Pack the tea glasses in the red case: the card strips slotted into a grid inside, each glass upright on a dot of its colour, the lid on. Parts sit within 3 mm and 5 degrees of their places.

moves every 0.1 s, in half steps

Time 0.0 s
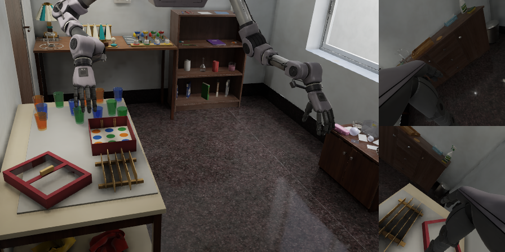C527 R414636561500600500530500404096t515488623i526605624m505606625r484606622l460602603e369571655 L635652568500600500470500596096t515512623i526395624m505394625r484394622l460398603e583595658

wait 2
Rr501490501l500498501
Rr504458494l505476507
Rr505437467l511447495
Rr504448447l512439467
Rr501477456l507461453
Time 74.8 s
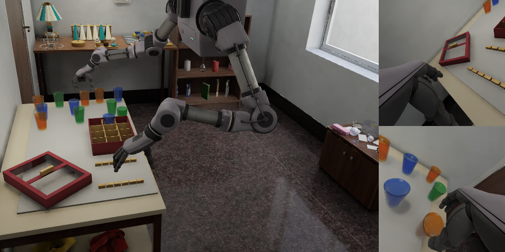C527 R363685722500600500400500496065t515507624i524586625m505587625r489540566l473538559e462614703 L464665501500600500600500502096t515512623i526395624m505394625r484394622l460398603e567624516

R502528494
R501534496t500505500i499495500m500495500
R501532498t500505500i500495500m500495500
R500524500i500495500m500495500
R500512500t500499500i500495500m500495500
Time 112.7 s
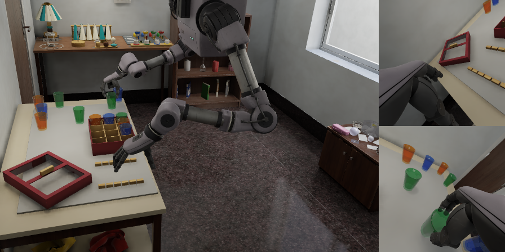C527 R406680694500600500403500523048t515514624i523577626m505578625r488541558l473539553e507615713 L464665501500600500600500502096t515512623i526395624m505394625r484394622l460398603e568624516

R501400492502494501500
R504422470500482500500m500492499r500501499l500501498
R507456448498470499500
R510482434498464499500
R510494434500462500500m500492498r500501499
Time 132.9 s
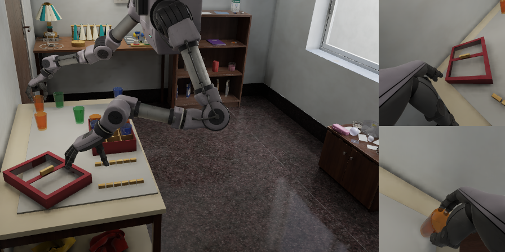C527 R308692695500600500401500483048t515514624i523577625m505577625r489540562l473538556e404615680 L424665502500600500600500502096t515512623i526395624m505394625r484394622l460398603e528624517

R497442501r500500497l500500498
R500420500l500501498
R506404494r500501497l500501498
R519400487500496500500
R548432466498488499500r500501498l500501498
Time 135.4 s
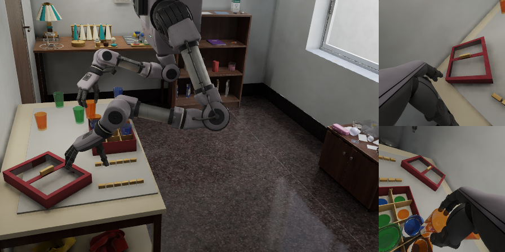C527 R395667631500600500442500419048t515514624i523576625m505577625r488542556l472540551e485634663 L424665502500600500600500502096t515512623i526395624m505394625r484394622l460398603e528624517

hold
hold
hold
hold
R500500500 B499501500
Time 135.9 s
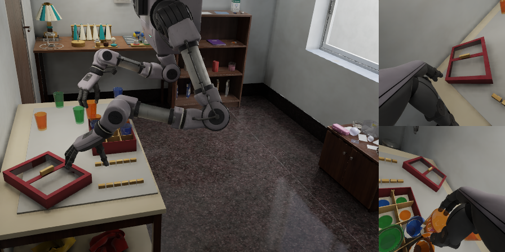C527 R395667630500600500442500419048t515514624i523576625m505577625r488542556l472540551e485634662 L424665502500600500600500502096t515512623i526395624m505394625r484394622l460398603e528624517

B494505500
B486514500
B476525500
B467534500
B461541500
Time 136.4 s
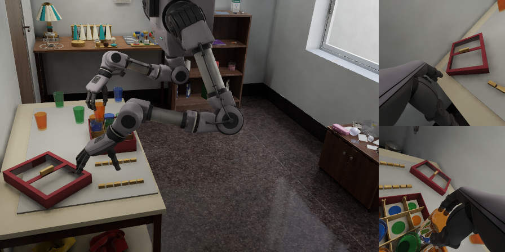C527 R409667623500600500442500419048t515514624i523576625m505577625r488542556l472540551e496634657 L437665495500600500600500502096t515512623i526395624m505394625r484394622l460398603e539624511

B456546500
B456546500
B457544500
B463538500
B470531500
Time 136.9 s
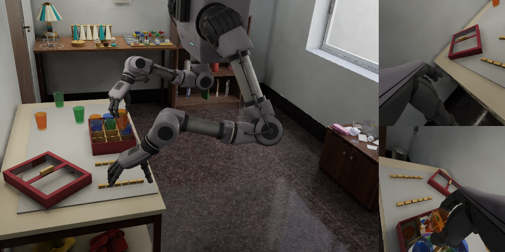C527 R436668608501600500442500419048t515514624i523576625m505577625r488542556l472540551e524634641 L465665479500600500600500502096t515512623i526395624m505394625r484394622l460398603e567624495

B479522500
B489511500
hold
hold
hold
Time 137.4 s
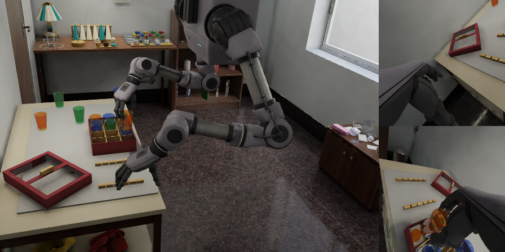C527 R441667605500600500442500419048t515514624i523576625m505577625r488542556l472540551e531634637 L470665477500600500600500502096t515512623i526395624m505394625r484394622l460398603e574624491

hold
hold
hold
R500510500
R503522499
R504542499
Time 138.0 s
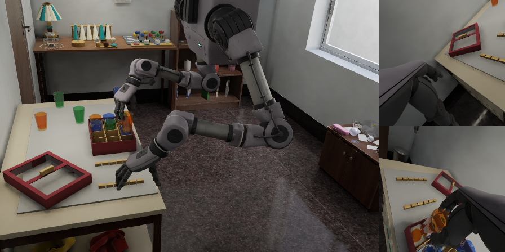C527 R441669605501600500442500419048t515514624i523576625m505577625r488542556l472540551e531634637 L470665477500600500600500502096t515512623i526395624m505394625r484394622l460398603e574624492

R503558499
R502568501502498501500
R502568501
R502564501
R500556500
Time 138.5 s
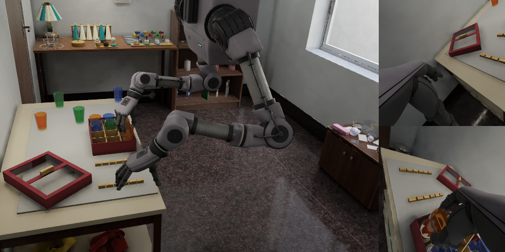C527 R442686605500600500442501418048t515514624i523576625m505577625r488542556l472540551e533633637 L470665477500600500600500502096t515512623i526395624m505394625r484394622l460398603e574624491

R500540500
R500524500
R500510500
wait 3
R500504500t500508499i500497499m500496499
Rt501500500i500499500m500499500
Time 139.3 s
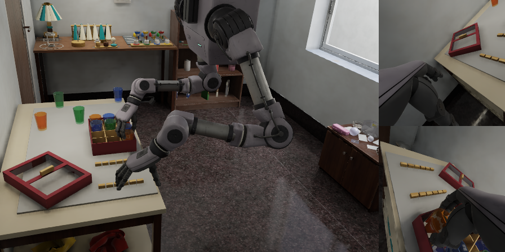C527 R442692605500600500442500418049t515512624i523577625m505577625r488542556l472540551e532633637 L470665477500600500600500502096t515512623i526395624m505394625r484394622l460398603e574624491

Rt500499500i500501500m500501500
hold
Rt499500500i500501500m500502500
R500498500t500499500i500502500
R500486500t500495500i501505500m500505500
R499470502t500492500i501509500m500509500r500499505l500499504
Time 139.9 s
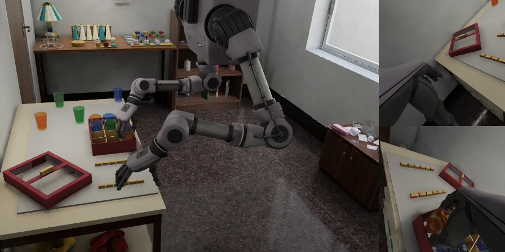C527 R442691605500600500442500418055t515510624i523580625m505580625r488542556l472540551e532633637 L470665477500600500600500502096t515512623i526395624m505394625r484394622l460398603e574624491

R492446510500504500500t500492500i501510500m500510500l501497505
R481432523500506500500t500496500r500499505l501498506
R458446549500512500500t500499500r500499505l500499505
R436476575500518500500r500499505
R423494590500524500500l500500502
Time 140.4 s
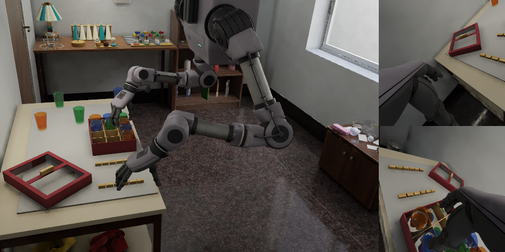C527 R434679614500600500436500423071t515503624i524589625m505589625r489540564l473538558e526633653 L470665477500600500600500502096t515512623i526395624m505394625r484394622l460398603e574624491

R424498592500524500500l500500501
R425500589499524502500
R425500590499524502500
R425500589499524502500
R425500589500522500500
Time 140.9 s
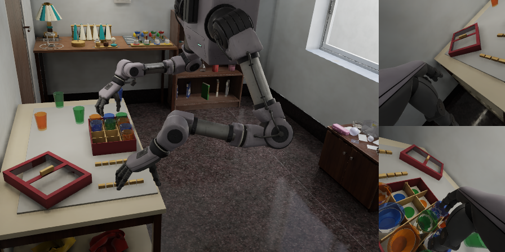C527 R414679638500600500421500439071t515503624i524589625m505589625r489540566l473538559e509623679 L470665477500600500600500502096t515512623i526395624m505394625r484394622l460398603e574624491

R425500589500522500500
R425500590502524501500
R427500589502524501500
R425500589501524503500
R423500590501524503500
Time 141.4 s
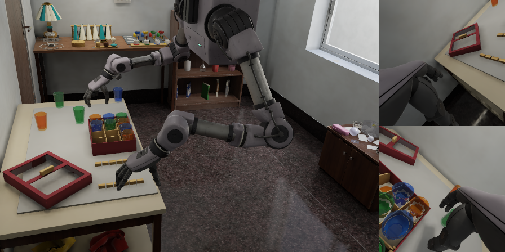C527 R395679661501600500410500456071t515503624i524589625m505589625r489540566l473538559e494615688 L470665477500600500600500502096t515512623i526395624m505394625r484394622l460398603e574624491

R425500590502524501500
R428500587500522500500
R425500590502522501500
R430500582502522501500
R440502570502520501500
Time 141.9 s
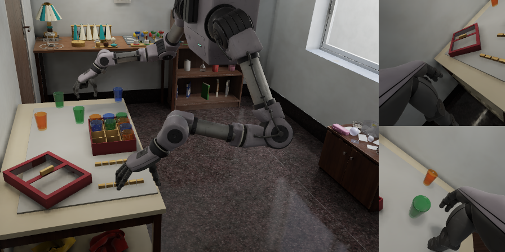C527 R375679684500600499403500476071t515503624i524589625m505589625r489540566l473538559e478613685 L470665477500600500600500502096t515512623i526395624m505394625r484394622l460398603e574624492

R457504553502514501500
R472502533502508501500
R487502514
hold
hold
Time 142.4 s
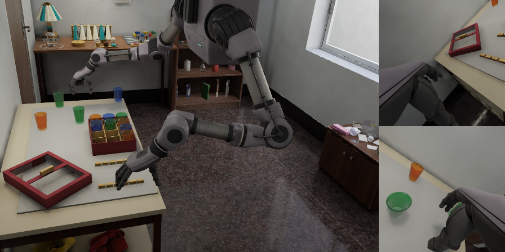C527 R368679692500600500401500483071t515503624i524589625m505589625r489540566l473538559e469612681 L470665477500600500600500502096t515512623i526395624m505394625r484394622l460398603e574624492

hold
B503497500
B510490500
B521479500
B531469500
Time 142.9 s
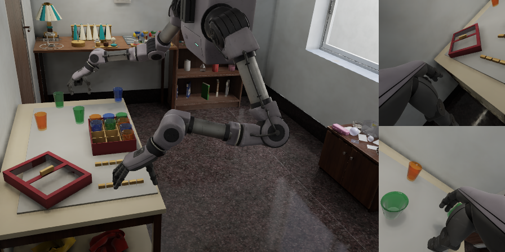C527 R364679694500600500401500483071t515503624i524589625m505589625r489540566l473538559e465612684 L466665479500600500600500502096t515512623i526395624m505394625r484394622l460398603e569624494

B539461500
B543457500
B543458500
B539462500
B532468500
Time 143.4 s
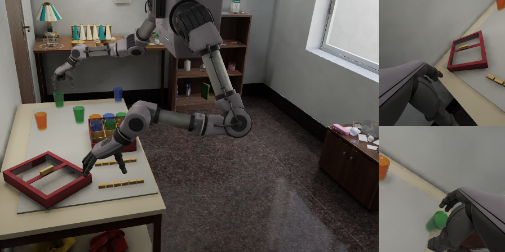C527 R337679709500600500401500483071t515503624i524589625m505589625r489540566l473538559e438612697 L439665493500600500600500502096t515512623i526395624m505394625r484394622l460398603e543624508

B523477500
B512488500
hold
hold
hold
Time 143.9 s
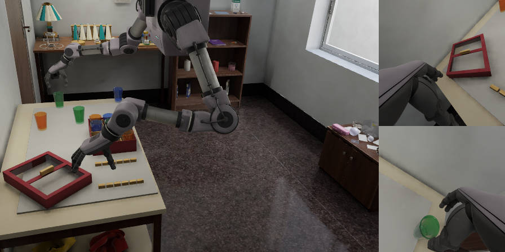C527 R330679712500600500401500483071t515503624i524589625m505589625r489540566l473538559e431612701 L431665497500600500600500502096t515512623i526395624m505394625r484394622l460398603e535624512

hold
hold
hold
R500502500t500501500i500499500
R499514497t500504500i500495500m500496500
R499528497t500505500i499494500m500495500
